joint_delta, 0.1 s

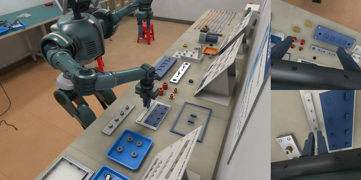R joints 90 33 -102 95 -91 78 -20, 472 -129 46, -1 0 -100, 99 -13 -1, 8. L joints 120 47 -84 114 121 -106 73, 345 172 322, 0 0 -100, 0 100 0, 110. Torso joints 349. Base. Camera 740 -846 725, -33 73 -60, 92 40 -3

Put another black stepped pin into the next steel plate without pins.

R478495510489480496497501 L495503498506495505501500 T504
